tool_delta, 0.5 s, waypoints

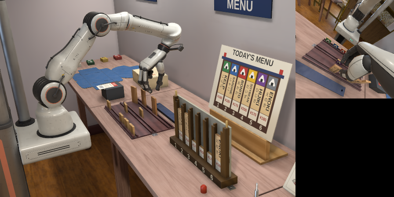R -16 587 1680, 0 100 0, -91 0 -41, 24, tips 21 44 177, 34 89 178, 9 89 178, -14 57 94, -31 56 85. Base. Camera 732, -3 36 93, 100 8 0

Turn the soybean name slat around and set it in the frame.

R508508539500500500488t501507498i499498499m500497499r500500497l501500497 B500500500
